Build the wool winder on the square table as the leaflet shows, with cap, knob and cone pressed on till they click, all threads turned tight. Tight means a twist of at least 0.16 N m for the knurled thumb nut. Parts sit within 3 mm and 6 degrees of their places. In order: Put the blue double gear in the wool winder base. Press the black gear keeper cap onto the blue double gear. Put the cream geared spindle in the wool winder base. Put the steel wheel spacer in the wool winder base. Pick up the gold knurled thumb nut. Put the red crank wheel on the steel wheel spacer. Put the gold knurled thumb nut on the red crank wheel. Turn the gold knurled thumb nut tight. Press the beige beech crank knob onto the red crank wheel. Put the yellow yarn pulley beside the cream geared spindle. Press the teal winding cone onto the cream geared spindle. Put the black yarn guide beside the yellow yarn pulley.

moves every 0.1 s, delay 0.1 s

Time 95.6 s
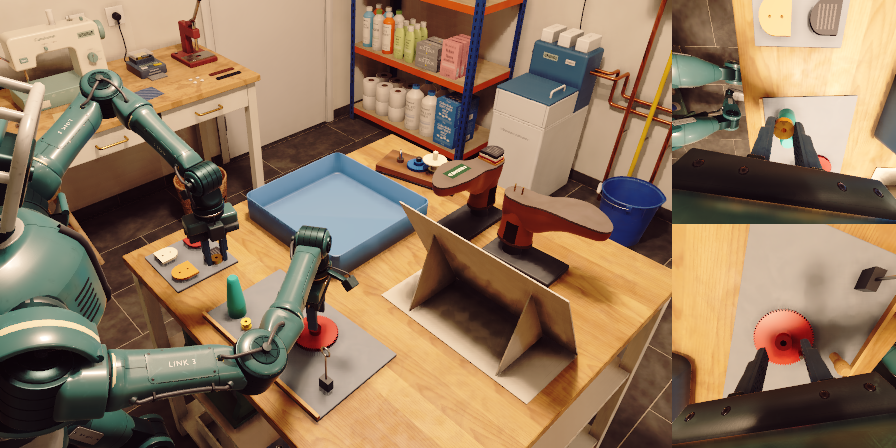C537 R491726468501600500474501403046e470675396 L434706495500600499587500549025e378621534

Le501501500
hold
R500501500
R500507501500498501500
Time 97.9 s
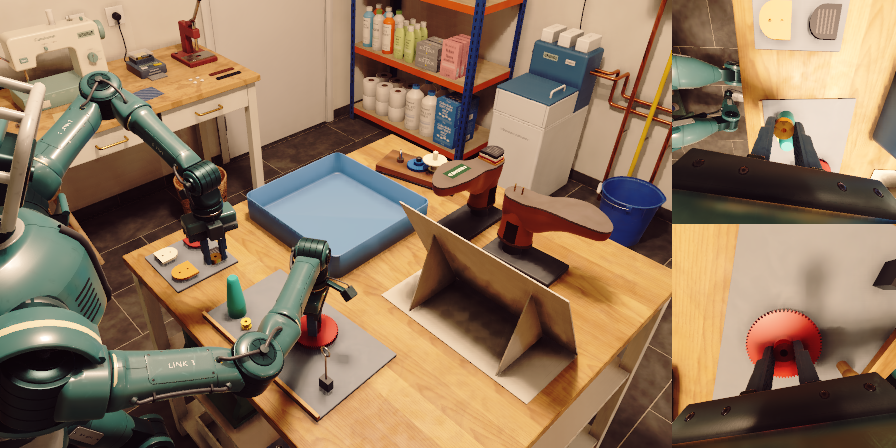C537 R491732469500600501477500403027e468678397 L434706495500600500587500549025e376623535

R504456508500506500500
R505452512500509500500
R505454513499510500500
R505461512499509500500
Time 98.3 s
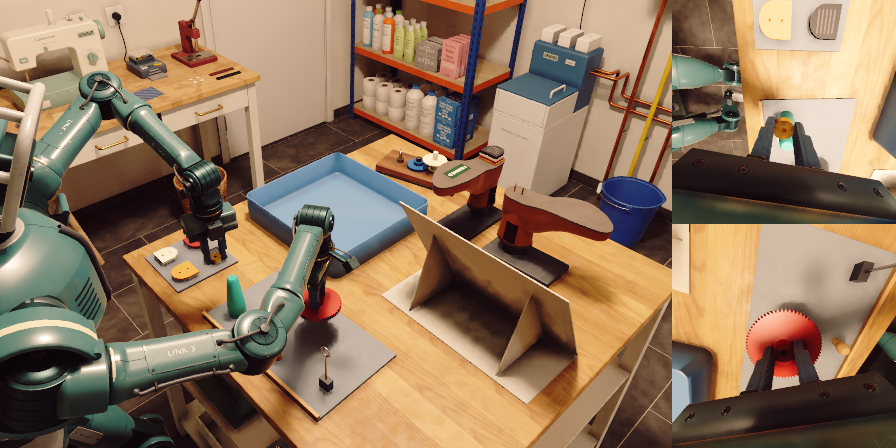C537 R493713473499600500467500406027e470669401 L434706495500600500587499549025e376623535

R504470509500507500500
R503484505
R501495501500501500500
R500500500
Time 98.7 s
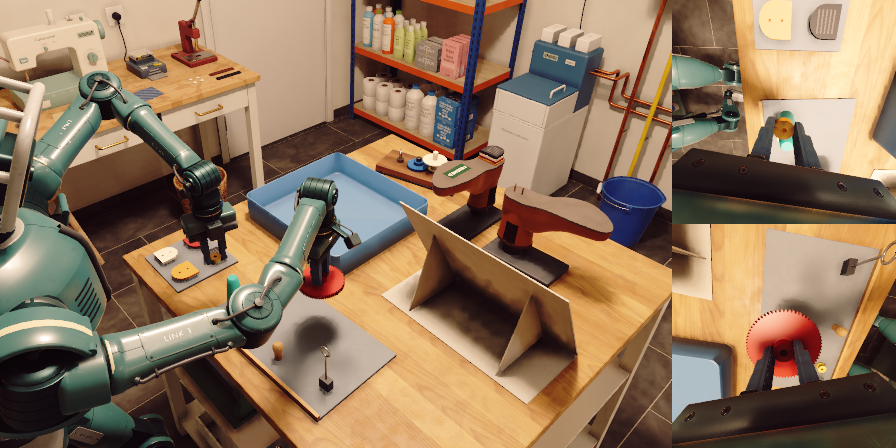C537 R494703476499600500459500409027e469660407 L434706495500600500587499549025e376623535

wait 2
B499501499
B499503499
B498505498
B496507496
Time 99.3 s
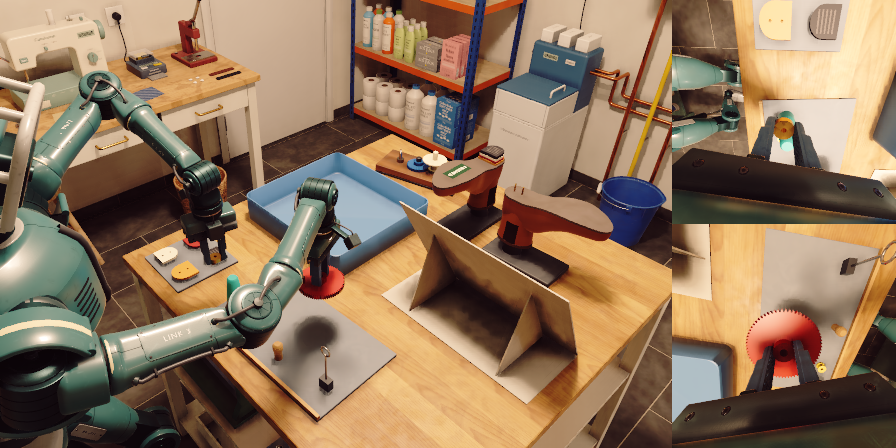C537 R494703476499600500459500409027e468660407 L434706495500600500587499549025e376623536

B495509495
B494511494
B493514493
B492516492
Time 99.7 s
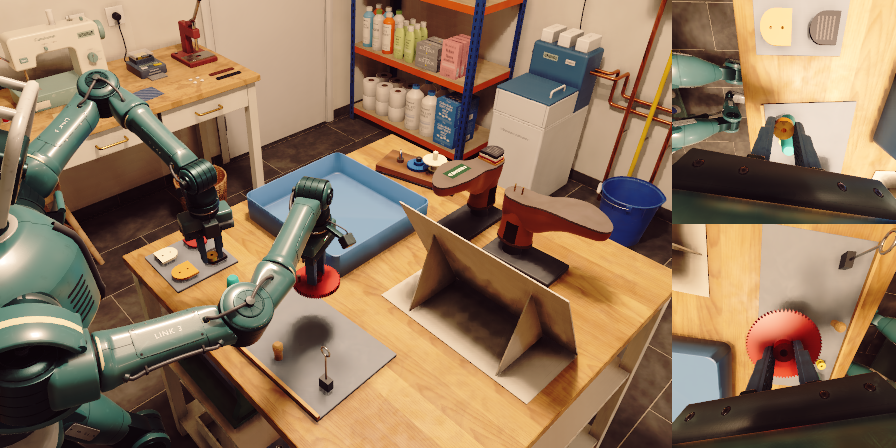C537 R491703477499600500457500410027e465660408 L432706497500600500588499548025e374623538

B491517492
B490519491
B490521489
B489523488
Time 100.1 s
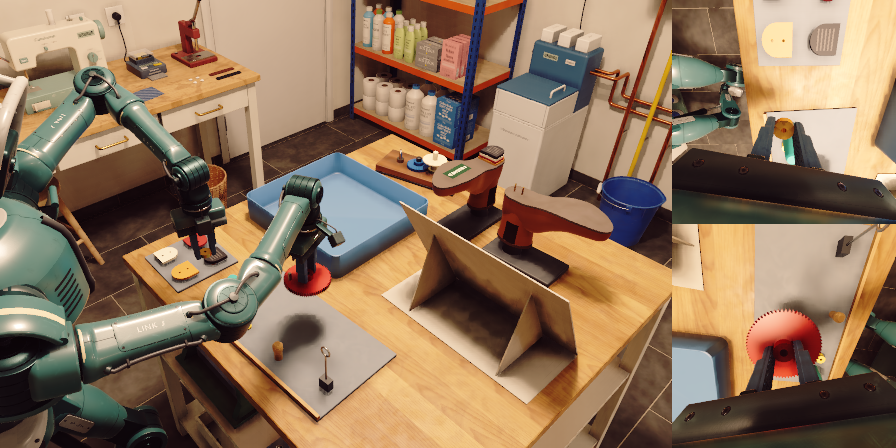C537 R486703478499600500455500411027e458660410 L427706500500600500589499546025e371623542

B488525488
B487526487
B486528486
B485529485
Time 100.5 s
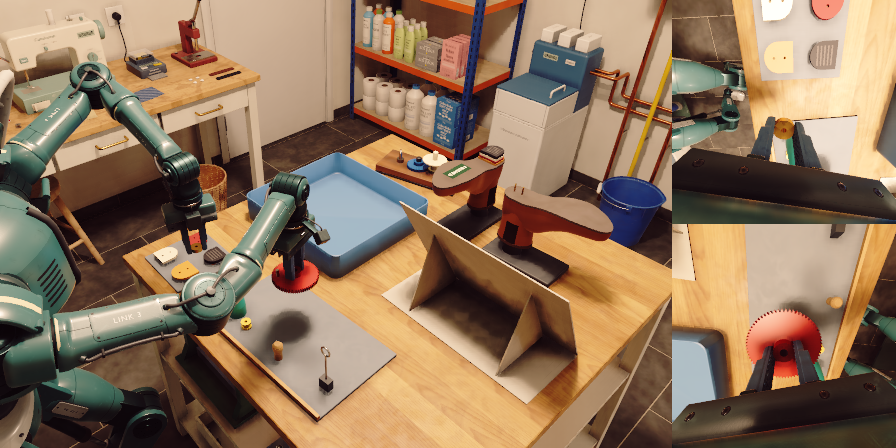C537 R479703481499600500452500412027e448660414 L421706505500600500591499542025e366623549

B484531484
B484532484
B484533483
B483534483
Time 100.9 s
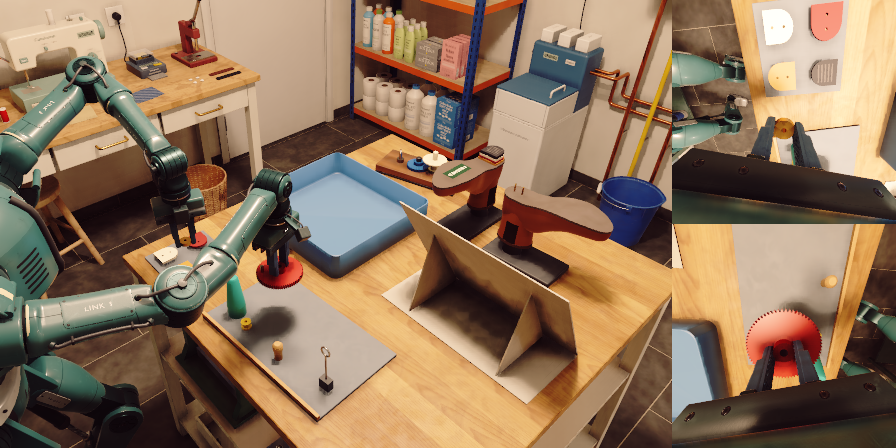C537 R470703484499600500448500415027e436660419 L413706511500600500593499538025e361623558

B482536482
B482537482
B481538481
B481538481
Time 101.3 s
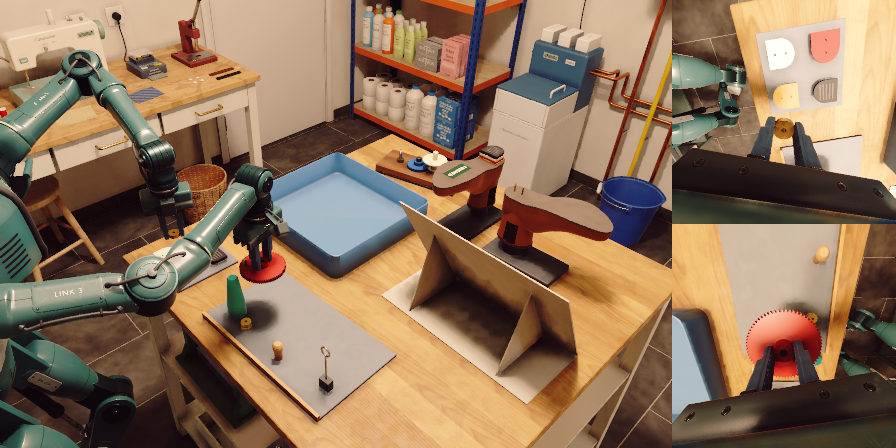C537 R460703489499600500443500418027e422660426 L404706519501600500594499533025e355623569

B481539480
B481539480
B480540480
B480540480
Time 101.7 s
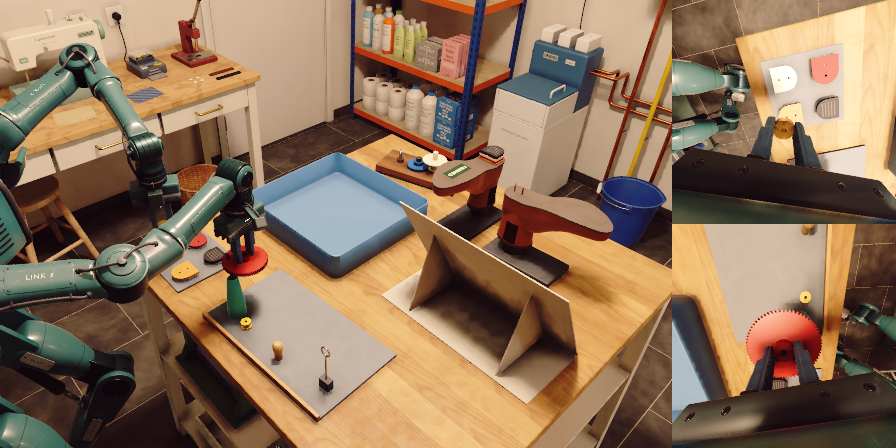C537 R449703495499600500438500421027e408660433 L396706527501600500596499527025e349623580

B480541480
B480541479
B480541479
B480540480
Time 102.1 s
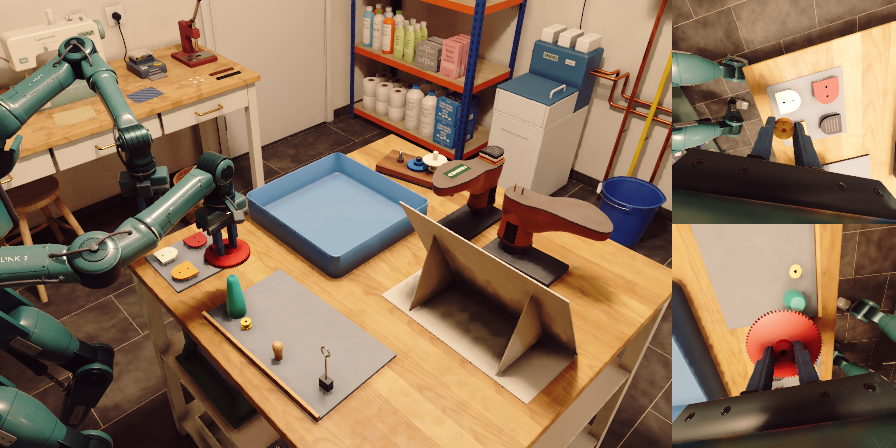C537 R439703501499600500433500425027e393660443 L387706537501600500598499521025e344623593

B480540480
B480540480
B481540480
B481539480
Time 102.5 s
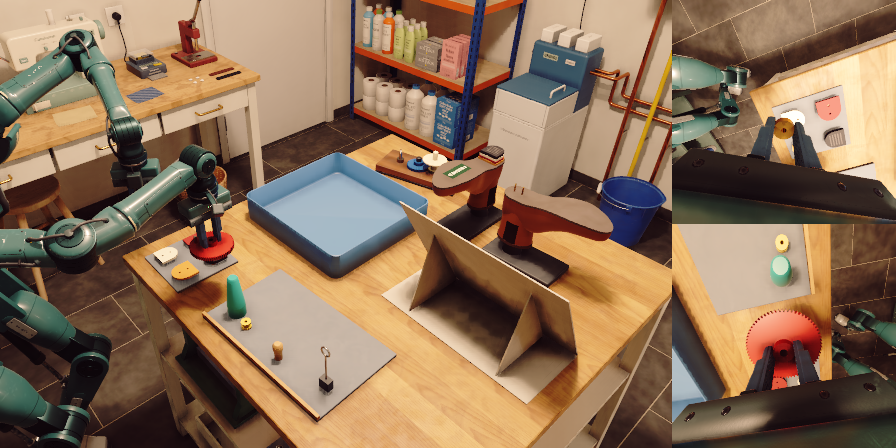C537 R428703508499600500429500430027e379660453 L379706548501600500599499515025e339623606

B481538481
B481537481
B482536482
B482536482
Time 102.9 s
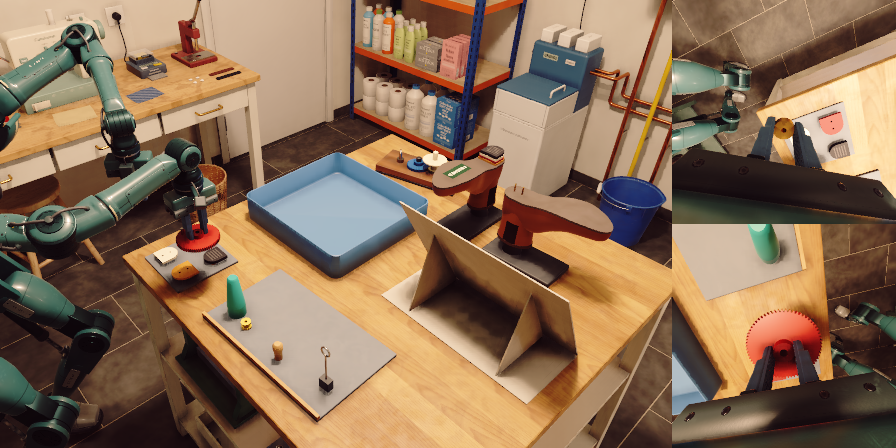C537 R419703516499600500425500434027e367660463 L372706558501600500600499509025e336623618

B483535483
B484533483
B484532484
B484531484
